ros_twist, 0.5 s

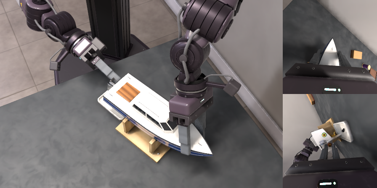R 463 267 73, 38 89 -26, -43 -8 -90, 13. L 585 497 99, 50 27 -82, 85 -35 40, 56. Camera 915 474 781, -51 -16 -85, -31 95 1

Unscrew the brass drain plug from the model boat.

right_twist: {linear: {x: 0.001, y: 0.000, z: 0.000}, angular: {x: 0.18, y: 0.42, z: -0.13}}
right_gripper: {position: 0.000}
left_twist: {linear: {x: 0.000, y: 0.000, z: 0.000}, angular: {x: 0.00, y: 0.00, z: 0.00}}
left_gripper: {position: 0.050}
